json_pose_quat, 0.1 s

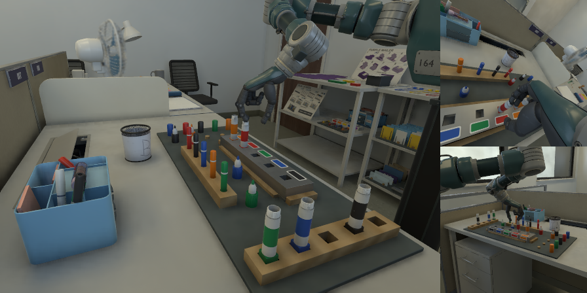R 485 -186 126, 4 0 -100, 79 -62 4, 32, tips 15 23 124, 24 69 124, 6 69 124, -10 40 66, -22 39 59. Base. Camera 840 393 304, -38 -85 -36, -92 40 3
{"arm": {"position": [0.485, -0.186, 0.126], "rotation": [0.011, 0.899, 0.437, 0.019], "gripper": 0.032, "thumb": [0.015, 0.023, 0.124], "index": [0.024, 0.069, 0.124], "middle": [0.006, 0.069, 0.124], "ring": [-0.010, 0.040, 0.066], "little": [-0.022, 0.039, 0.059]}, "base": [0.000, 0.000, 0.000]}

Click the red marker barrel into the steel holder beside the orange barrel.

{"arm": {"position": [0.480, -0.188, 0.108], "rotation": [0.000, 0.899, 0.438, 0.005], "gripper": 0.035, "index": [0.024, 0.073, 0.126], "middle": [0.006, 0.073, 0.126], "little": [-0.021, 0.039, 0.060]}}
